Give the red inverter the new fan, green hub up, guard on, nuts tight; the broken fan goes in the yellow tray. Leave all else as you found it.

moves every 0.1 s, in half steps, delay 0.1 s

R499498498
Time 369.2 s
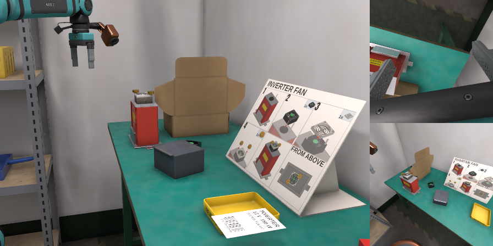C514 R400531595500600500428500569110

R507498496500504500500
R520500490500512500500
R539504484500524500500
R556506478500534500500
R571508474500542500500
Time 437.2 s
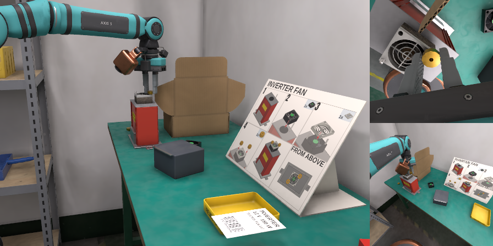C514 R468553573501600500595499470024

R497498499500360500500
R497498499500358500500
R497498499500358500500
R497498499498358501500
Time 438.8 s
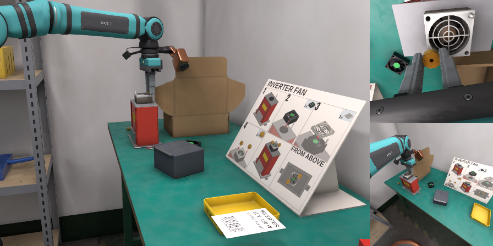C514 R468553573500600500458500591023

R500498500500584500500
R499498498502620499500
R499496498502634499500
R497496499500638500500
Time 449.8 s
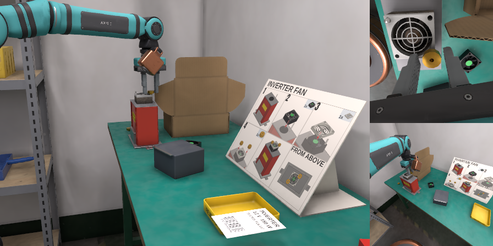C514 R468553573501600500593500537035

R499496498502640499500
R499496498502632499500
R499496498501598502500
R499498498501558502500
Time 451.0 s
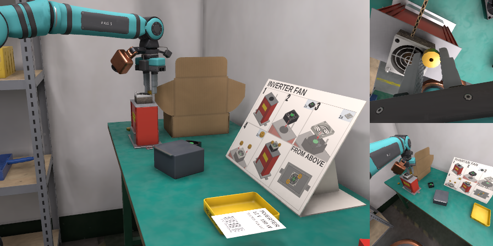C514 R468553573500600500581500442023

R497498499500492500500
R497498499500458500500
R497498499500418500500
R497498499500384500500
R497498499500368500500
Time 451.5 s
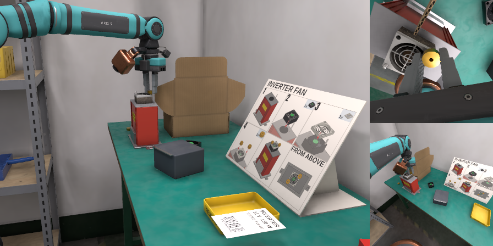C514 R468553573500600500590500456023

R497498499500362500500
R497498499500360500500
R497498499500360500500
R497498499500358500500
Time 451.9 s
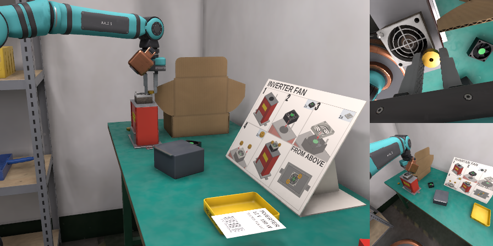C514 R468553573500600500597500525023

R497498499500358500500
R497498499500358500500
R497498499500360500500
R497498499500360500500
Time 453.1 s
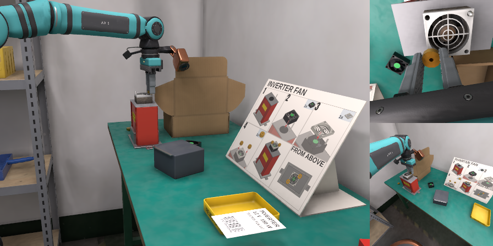C514 R469553573500600500459500591023

R497498499500540500511
R496498499500582500500
R497498499500618500500
R497498499500634500500
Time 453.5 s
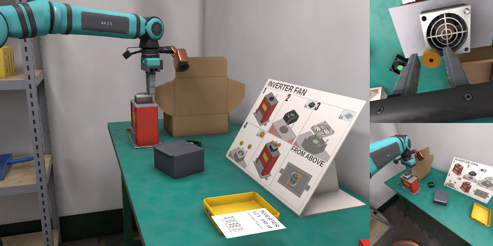C514 R468553573500600500473500596034

R497498499500638500500
R497496499499640498500
R497496499499640498500
R500496500500640500500
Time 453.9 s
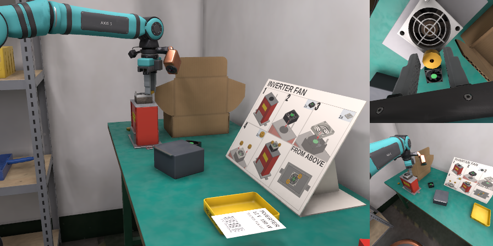C514 R468553573500600500543500590034

R500498500500640500500
R500498500500640500500
R497498499500640500500
R497496499500640500500
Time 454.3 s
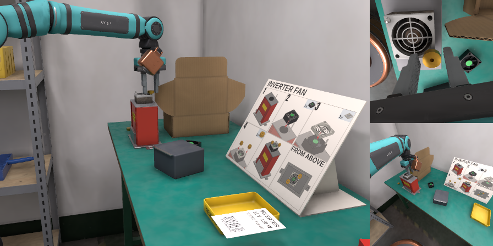C514 R468553573501600500593500537034

R497496499500638500500
R499498498500632500500
R499498498500598500500
hold
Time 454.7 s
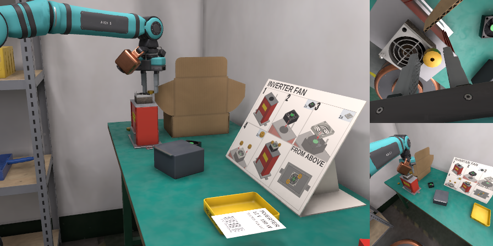C514 R468553573501600499593499464034

R497498499503524501500
hold
hold
R497498499500500500500
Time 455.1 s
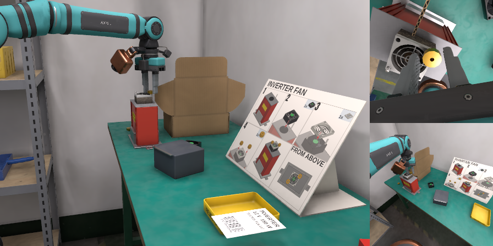C514 R468553573500600500582500442034

hold
R499496498500500500485
hold
hold
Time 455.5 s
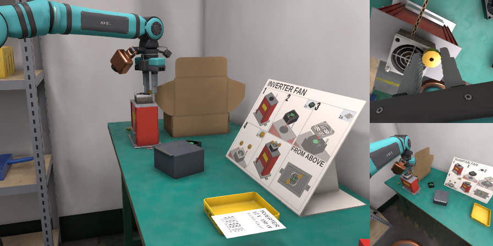C514 R468553573500600500581500442024

hold
R498496501500494500500
R498496501500458500494
R498496501500418500500
R498496501500384500500
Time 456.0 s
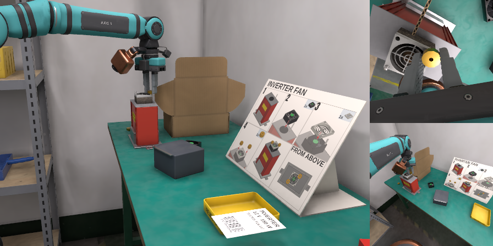C514 R468553573500600500587500450024

R496496501500368500500
R496496501500362500500
R496496501500360500500
R496496499500360500500
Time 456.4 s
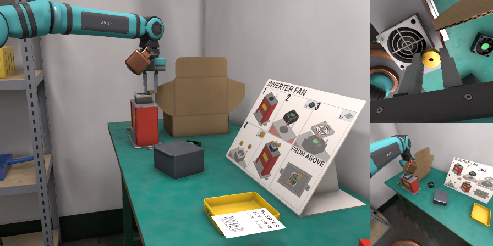C514 R468553573500600500599500515024

R496496499500358500500
R496498499500358500500
R496498499500358500500
R497498499500360500500
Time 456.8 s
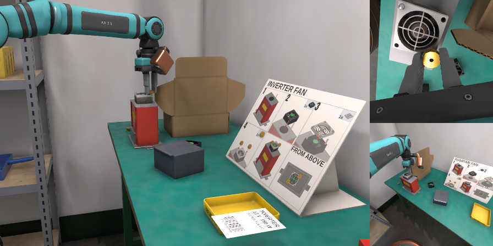C514 R468553573500600500562500579023

R497498499500360500500
R497498499500360500500
R497498499500366500500
R496498499500400500500
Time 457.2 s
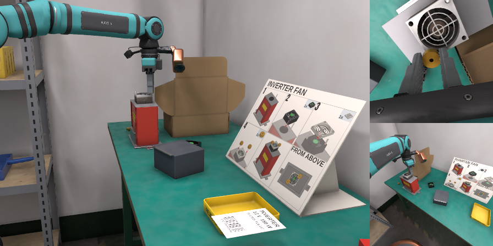C514 R468553573500600500492500600023

hold
R496498499500474500500
hold
hold
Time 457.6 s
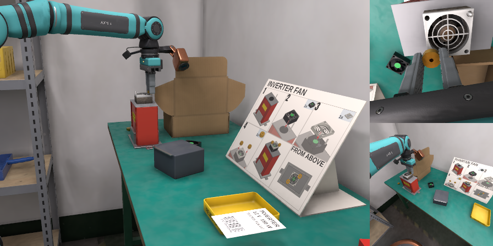C514 R468553573501600500459500591023

hold
R497498499
hold
hold
hold
R497498499500500500500
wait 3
R497498499500508500511
R497498499500544500500
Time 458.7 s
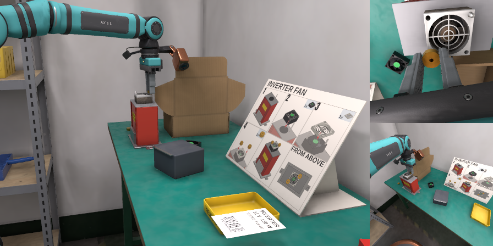C514 R468553573501600500458501591023

R497498499500584500500
R497498499502616499500
R497496499502632499500
R497496499500638500500
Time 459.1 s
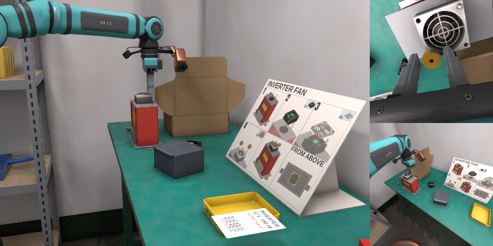C514 R468553573501600500490500599034

R498496501500640500500
R500498500500640500500
R498498501500640500500
R497498499500640500500
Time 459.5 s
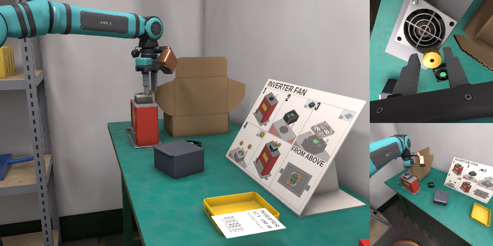C514 R468553573501600500559500580034

R497498499500640500500
R499498498500640500500
R499496498500638500500
R499496498503638501500
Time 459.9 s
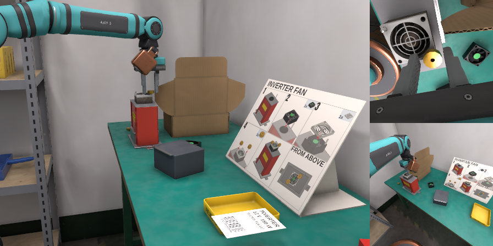C514 R468553573501600500598499518034

R499496498503632501500
R497498499502598499500
R497498499500558500500
hold
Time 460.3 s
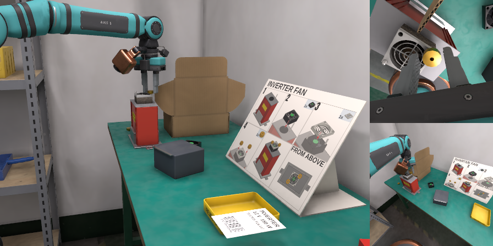C514 R468553573501600500587500451034

hold
hold
hold
R499498498500500500485
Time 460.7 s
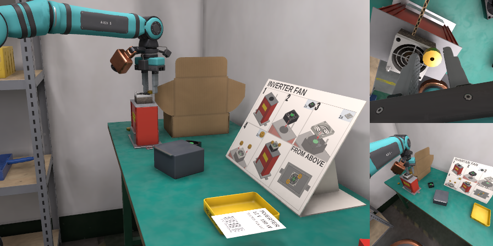C514 R468553573501600500581499442034

hold
hold
hold
R498498501500494500500
R498498501500458500494
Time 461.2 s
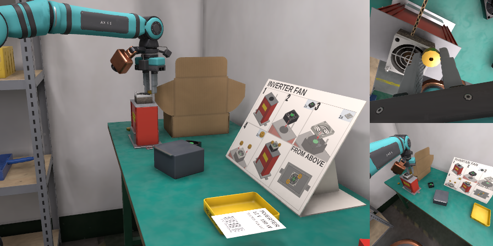C514 R468553573501600500581499442024

R498498501500418500500
R498498501500384500500
R496498501500368500500
R496498501500362500500
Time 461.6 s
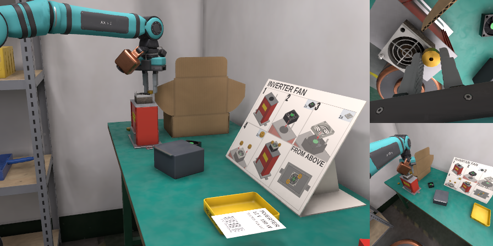C514 R468553573501600500598499479024

R496498501500360500500
R496498501500358500500
R496498501500358500500
R496498499500358500500
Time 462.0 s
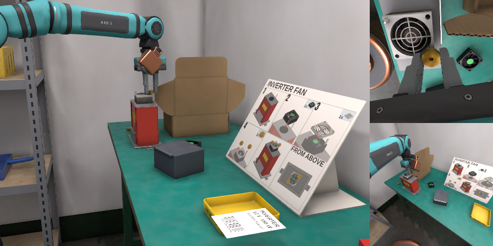C514 R469553573501600500586500550024

R496498499500358500500
R496498499500360500500
R494498500500360500500
R494498500500360500500
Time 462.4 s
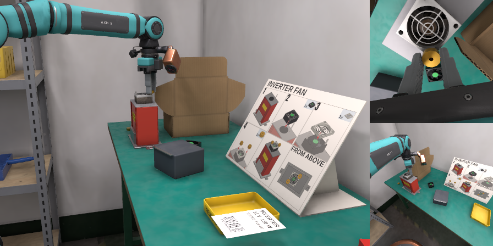C514 R469553573501600500529500596024

R496498499500364500500
R497498499500400500500
R498498501500440500500
R498498501
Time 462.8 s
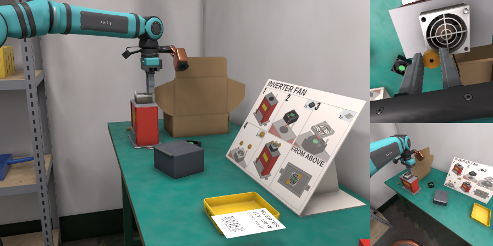C514 R468553573501600500465500593023

hold
hold
hold
R498498501500542500511
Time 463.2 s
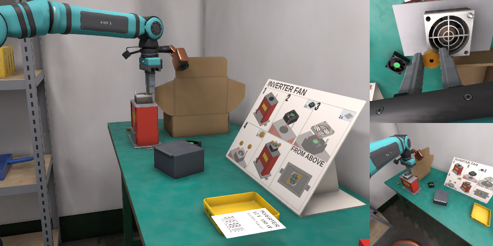C514 R468553573501600500458500591023

R498498501500584500500
R499498498500620500500
R499496498500634500500
R499496498500638500500
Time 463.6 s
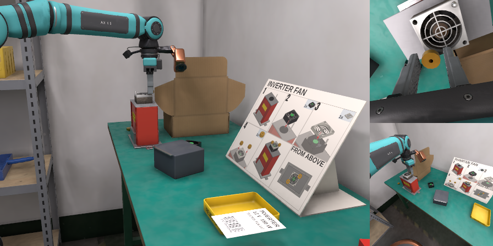C514 R468553573500600500498500600034

R499498498500640500500
R497498499500640500500
R497498499500640500500
R497498499500640500500
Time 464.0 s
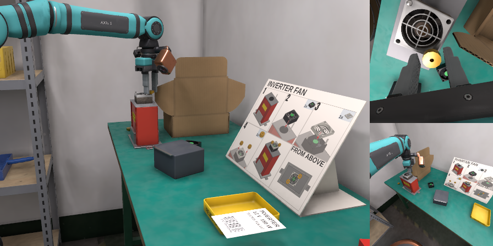C514 R468553573500600500566500575034

R500498500500640500500
R500498500500640500500
R500498500500640500500
R499498498500640500500
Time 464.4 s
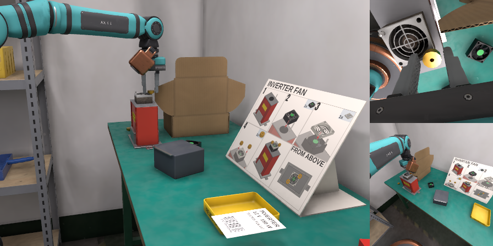C514 R468553573500600500600500510034

R499496498500632500500
R499496498500598500500
hold
R497498499
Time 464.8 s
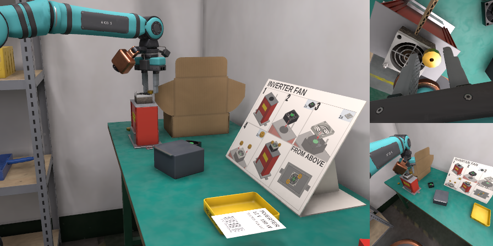C514 R468553573501600499585499447034

R497498499502508499500
hold
hold
hold
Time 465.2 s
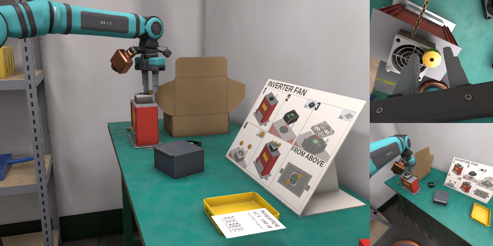C514 R468553573501600500581499442034

R499498498500500500478
hold
hold
R497498499
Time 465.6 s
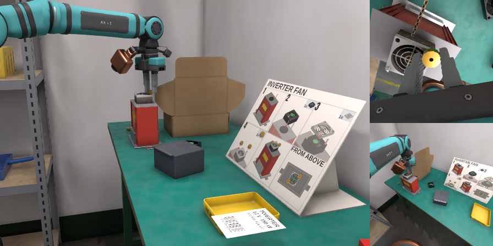C514 R468553573501600500581499442024

R497498499500492500500
R497498499500458500500
R497496499500418500500
R497496499500386500500
R497496499498368501500
